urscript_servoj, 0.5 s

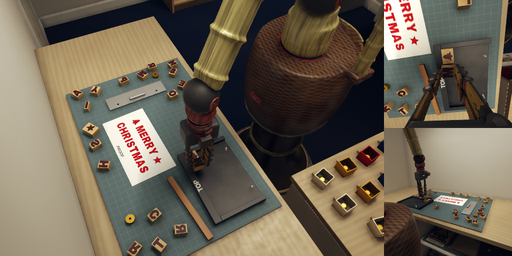R joints -17 22 29 96 -1 33 -64, 556 159 85, 0 -1 -100, -99 15 -1, 33. Torso joints 242. Base. Camera 821 562 887, -31 -51 -80, -86 52 0
servoj([-0.2954, 0.3811, 0.5108, 1.6718, -0.0132, 0.5716, -1.1127])
rq_move(191)
set_torso([0.242])
set_base([0.000, 0.000, 0.0000])

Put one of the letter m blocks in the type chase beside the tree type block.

servoj([-0.2991, 0.3804, 0.5190, 1.6806, -0.0051, 0.5572, -1.1892])
rq_move(200)
set_base([0.000, 0.000, 0.0001])
